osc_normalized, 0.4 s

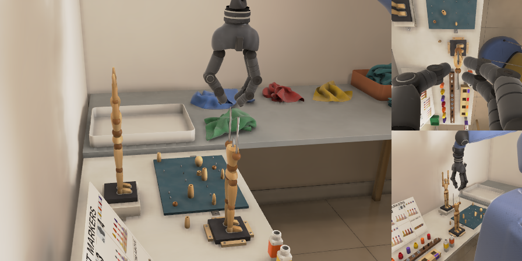R 648 18 375, 2 -1 -100, -93 -38 -2, 20, tips 0 -22 177, 15 21 178, -15 21 178. Camera 471 1027 709, 23 -89 -39, -97 -26 2

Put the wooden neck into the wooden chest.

[0.230, -0.424, -0.227, 0.016, 0.003, -0.117, 0.81, 0.000, 0.009, -0.002, 0.000, -0.010, 0.007, 0.000, -0.017, -0.004]
